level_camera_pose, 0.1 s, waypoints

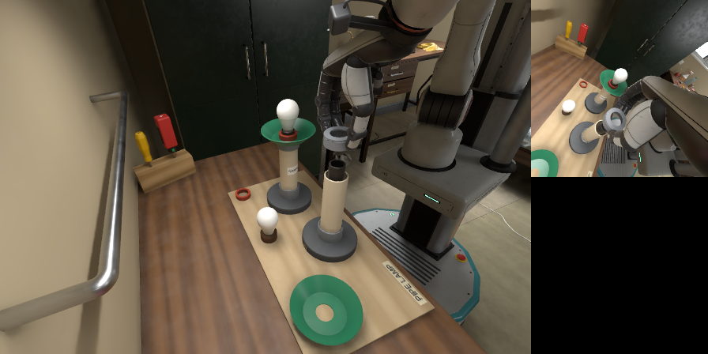R 129 238 456, 0 100 0, -27 0 96, 48, tips 21 31 176, 34 101 178, 8 99 177, -14 61 80, -31 60 72. Base. Camera 555, -4 59 81, 100 6 0
R532560364500600500473500596048t500500500i500500500m500500500r500500500l500500500 B500500500

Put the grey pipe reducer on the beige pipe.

R533568364501599490473510596033t504536490i497479495m500485495 B500501500
